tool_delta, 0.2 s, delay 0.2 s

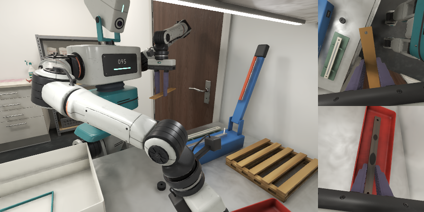R 127 374 230, 45 89 -4, 30 -19 -93, 22. L 11 191 788, 0 100 0, -88 0 47, 31. Base. Camera 398, 0 31 95, 100 1 0

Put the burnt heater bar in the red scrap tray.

R500500500500500500510 L500500500500500500492 B500500500
